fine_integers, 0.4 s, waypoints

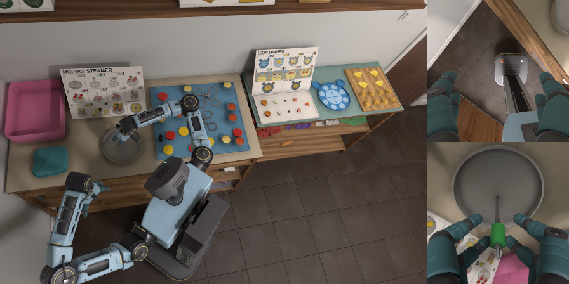R 510 -167 136, 33 1 -94, -5 100 0, 43, tips 19 -29 131, 19 30 131, -19 17 130, -19 -17 130. L 327 179 348, 0 0 -100, 0 -100 0, 112, tips 19 66 131, 19 -66 131, -19 -66 131, -19 66 131. Base. Camera -116 271 1607, 13 -43 -89, -83 -54 14
51038,-16660,13644,-660,28062,64,4279,1859,-2932,13111,1857,2968,13121,-1857,1686,12950,-1857,-1700,12958,32716,17923,34802,31413,6,-19,11170,1857,6610,13104,1857,-6606,13105,-1857,-6606,13105,-1857,6614,13101,0,0,0

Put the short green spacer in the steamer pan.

51057,-16708,5152,-674,28040,79,4305,1859,-2925,13112,1857,2950,13153,-1857,14,12259,-1857,-20,12262,32754,17915,34787,31416,6,-15,11170,1857,6610,13104,1857,-6606,13105,-1857,-6606,13105,-1857,6614,13101,0,2,1
